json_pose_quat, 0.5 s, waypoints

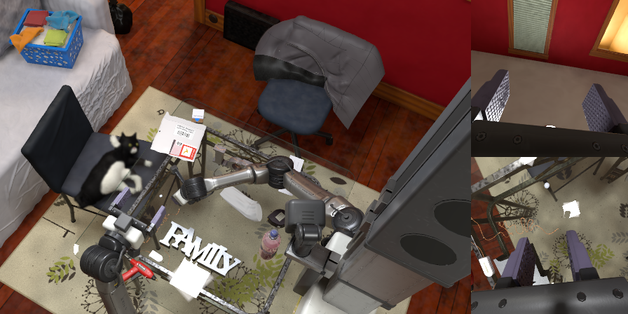R 657 -182 893, 46 -3 -89, -21 -97 -7, 42. L 555 98 1468, 0 -100 0, 100 0 0, 94. Base. Camera 191 420 2482, 19 -47 -86, -88 -46 6
{"right": {"position": [0.657, -0.182, 0.893], "rotation": [0.011, -0.965, 0.112, -0.236], "gripper": 0.042}, "left": {"position": [0.555, 0.098, 1.468], "rotation": [0.501, 0.500, 0.499, -0.500], "gripper": 0.094}, "base": [0.000, 0.000, 0.000]}

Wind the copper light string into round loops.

{"right": {"position": [0.662, -0.179, 0.868], "rotation": [-0.014, -0.918, 0.371, -0.135], "gripper": 0.030}}
